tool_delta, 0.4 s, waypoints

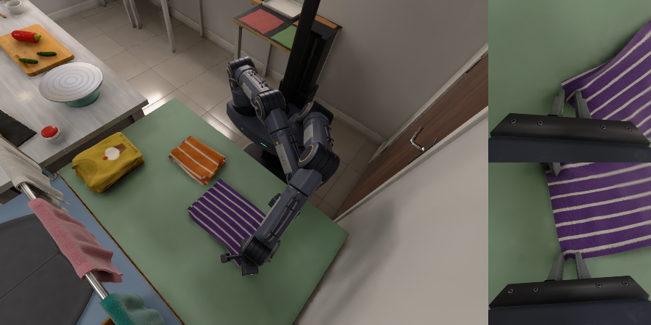R 188 931 283, -27 93 -26, -69 0 72, 21. L 66 932 130, -11 99 0, -7 -1 100, 19. Base. Camera 1747, 6 86 51, 100 -7 0

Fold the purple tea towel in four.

R499500503500500500499 L499500504500500501499 B500500500
